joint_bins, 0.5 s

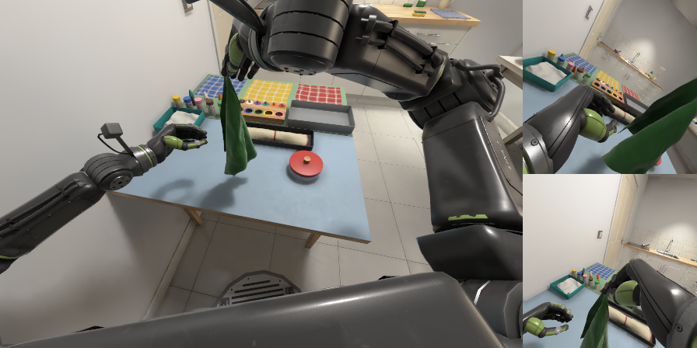R joints 99 28 -65 123 46 -92 98, 473 3 367, 43 43 -79, 90 -14 42, 0, tips 12 51 122, 22 46 124, 3 51 127, -12 47 122, -27 49 110. L joints 43 61 -52 119 54 -19 92, 498 102 186, 13 -95 -30, -99 -11 -6, 15, tips 16 -35 122, 21 -64 124, 4 -66 124, -13 -69 121, -28 -71 110. Torso joints 336. Base. Camera 96 -9 517, 60 -9 -79, -14 -99 0

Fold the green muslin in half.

128 128 128 128 128 128 128 0 128 128 128 128 128 128 128 128 128 128 128 128 128 128 128 68 86 180 156 30 69 188 71 128 134 130 128 124 130 128 126 129 128 128 128 128 128 128 129 128 128 128
